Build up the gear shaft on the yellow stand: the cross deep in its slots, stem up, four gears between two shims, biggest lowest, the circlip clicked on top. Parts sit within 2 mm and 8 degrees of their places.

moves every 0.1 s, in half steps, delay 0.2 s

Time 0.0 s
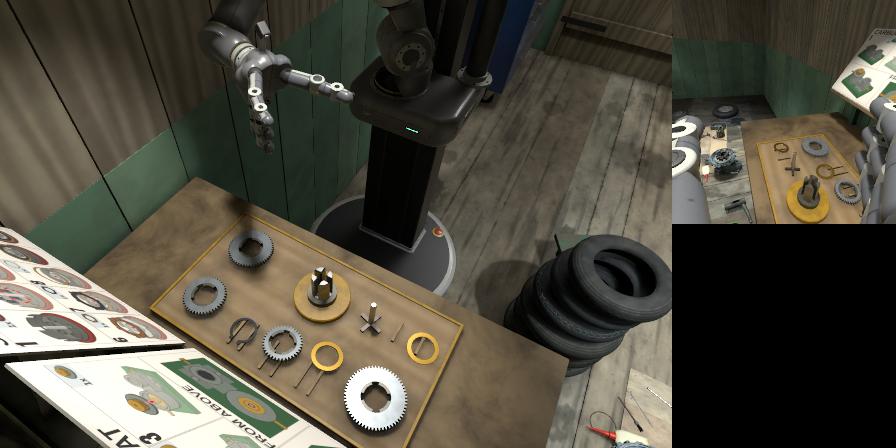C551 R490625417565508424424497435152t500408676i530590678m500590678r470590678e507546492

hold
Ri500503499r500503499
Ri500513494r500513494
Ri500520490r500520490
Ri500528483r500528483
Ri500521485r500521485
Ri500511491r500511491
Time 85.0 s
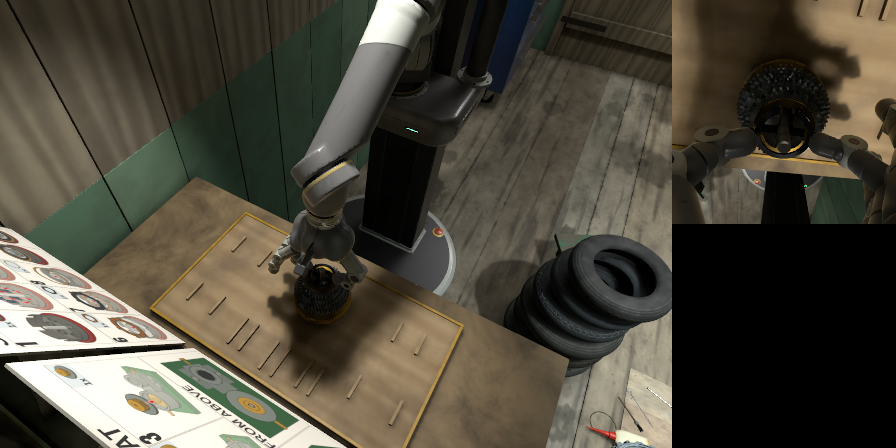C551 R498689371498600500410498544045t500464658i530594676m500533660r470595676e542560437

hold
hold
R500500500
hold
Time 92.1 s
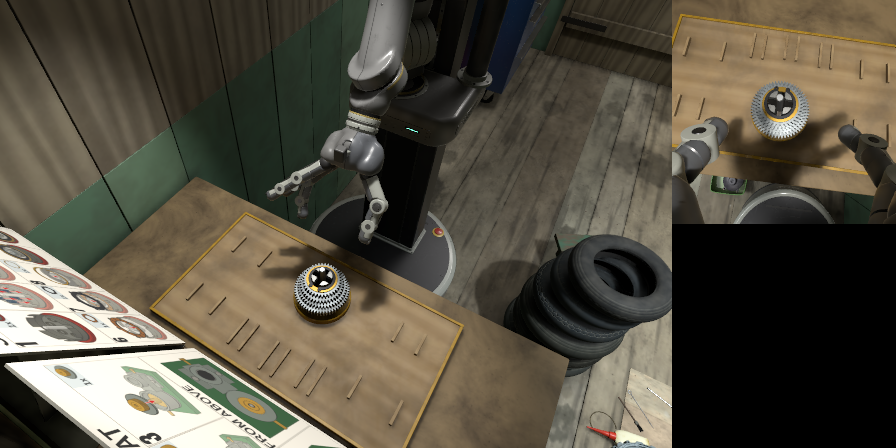C551 R504664386474581447410500544110t500432676i530625657m500565678r470625657e541539490

done
